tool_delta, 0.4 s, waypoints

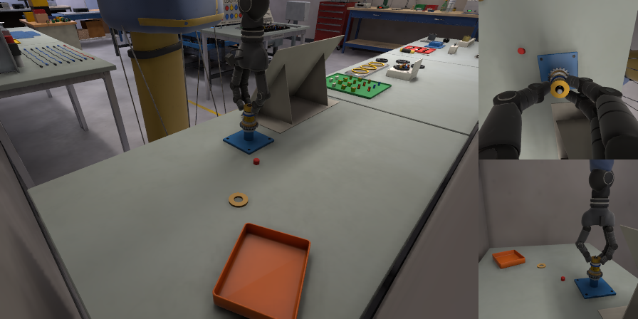R 34 299 745, -1 100 0, -59 0 81, 25, tips 0 -24 176, 15 23 178, -15 24 178. Base. Camera 425, 0 55 83, 100 0 0

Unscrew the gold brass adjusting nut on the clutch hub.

R497502499500499409486t500511496i500492498m500491497 B500500500
